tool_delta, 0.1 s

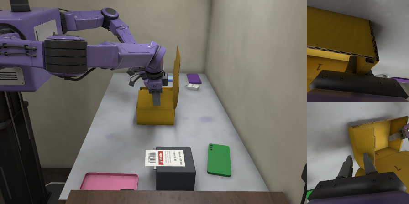R 17 419 907, 7 94 34, 0 -34 94, 33. L 35 527 1160, 45 89 -2, 3 0 100, 13. Base. Camera 548, 0 43 90, 100 -1 0

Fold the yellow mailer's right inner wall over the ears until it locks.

R496517548512480494520 L500500504500498500487
